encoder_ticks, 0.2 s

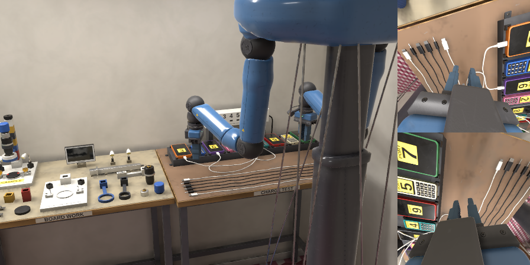R joints -9 0 115 0 -115 76, 416 -161 920, 0 1 -100, -92 -40 0, 21. L joints 26 -2 115 0 -113 39, 379 360 914, 0 0 -100, 91 -42 0, 26. Torso joints 744. Base. Camera -1218 745 1608, 91 -23 -34, -25 -97 -3
1945,2047,3352,2053,745,2910,21,2344,2028,3359,2051,758,2497,26,744,0,0,2048

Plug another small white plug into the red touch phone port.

2008,1989,3405,2053,750,2950,21,2389,2021,3362,2051,762,2548,26,744,0,0,2048
